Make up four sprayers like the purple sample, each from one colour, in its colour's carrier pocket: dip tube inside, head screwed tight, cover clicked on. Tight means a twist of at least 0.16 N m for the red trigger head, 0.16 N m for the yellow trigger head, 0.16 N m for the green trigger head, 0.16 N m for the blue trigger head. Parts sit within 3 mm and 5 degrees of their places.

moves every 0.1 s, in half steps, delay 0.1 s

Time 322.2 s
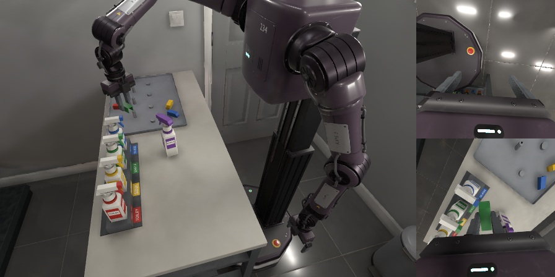C544 R419632435500600500552500585023e465535488 L601766361501600501527500404110e596622351

R472486405500420500500e495510397
R471498395498426500500
R474514405498440502500e506538388
R480522424500458502500e512544403
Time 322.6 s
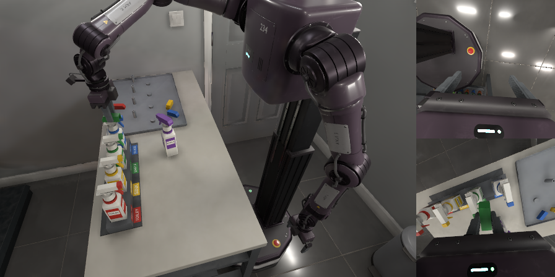C544 R412630413500600500495500600023e464536465 L601766361501600501527500404110e596622351

R491532459500474502500e510544436
R498536488498486502500e502538475
R501524504
hold
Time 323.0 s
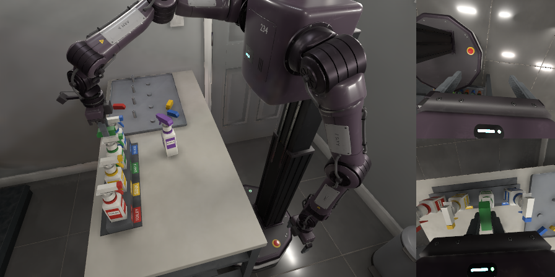C544 R409638405499600500478500597023e465545452 L601766361501600501527500404110e596622351

hold
hold
hold
hold
